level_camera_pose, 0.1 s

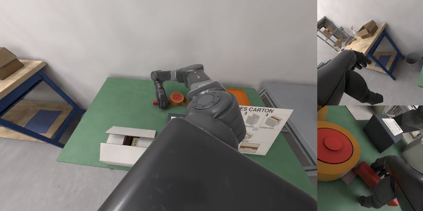R 37 666 518, 0 100 0, 31 0 -95, 65, tips 15 7 124, 21 87 126, 4 87 125, -13 87 122, -27 88 109. L -569 299 -36, -21 95 23, 63 32 -71, 80, tips 15 1 125, 21 -94 125, 4 -95 125, -12 -95 122, -28 -96 106. Base. Head -52 53. Camera 681, 0 80 60, 100 0 0
R509666379500600500531500405065t500500500i500500500m500500500r500500500l500500500 L358575241479595523563532429080t500500500i500500500m500500500r500500500l500500500 B500500500 E500500

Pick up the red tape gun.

R509666379500600501532500405056t500505500i500496500m500495500r500495500l500495500 Li500499500
